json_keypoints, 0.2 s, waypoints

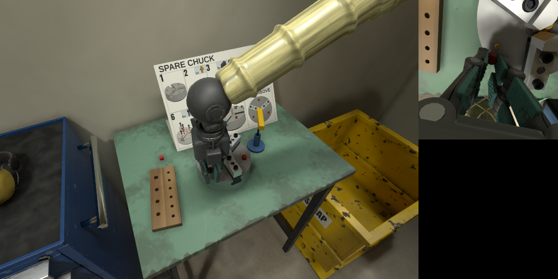R 596 -114 110, 1 1 -100, -36 -93 -1, 12. Camera 297 52 582, 61 -34 -71, -52 -85 -4
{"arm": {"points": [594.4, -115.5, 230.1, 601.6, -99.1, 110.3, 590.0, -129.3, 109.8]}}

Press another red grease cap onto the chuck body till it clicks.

{"arm": {"points": [603.5, -122.3, 224.8, 609.0, -112.3, 104.9, 601.8, -131.1, 104.7]}}
